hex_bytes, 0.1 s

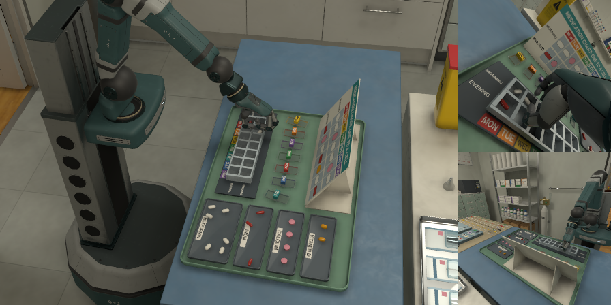R 48 1243 1346, -2 99 -10, 97 0 -24, 14, tips 17 27 107, 18 67 108, 6 43 73. Base. Camera 1275, -2 70 71, 100 3 0

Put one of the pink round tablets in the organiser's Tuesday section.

7DF80D7B680380081CDCB8008008008008008008007F980C800800800
